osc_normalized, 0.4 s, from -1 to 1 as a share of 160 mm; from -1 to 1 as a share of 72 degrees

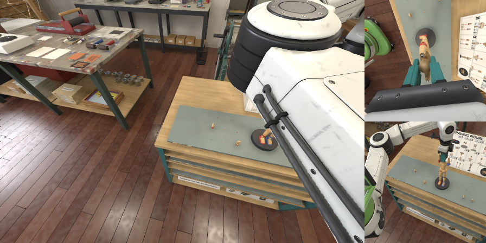R 832 -225 1153, -1 0 -100, 97 -25 -1, 25. Base. Camera 518 194 1419, 62 -1 -79, -1 -100 0

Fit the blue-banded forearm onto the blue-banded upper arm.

[0.002, -0.001, 0.016, 0.000, 0.003, 0.000, 0.24, 0.000, 0.000, 0.000]
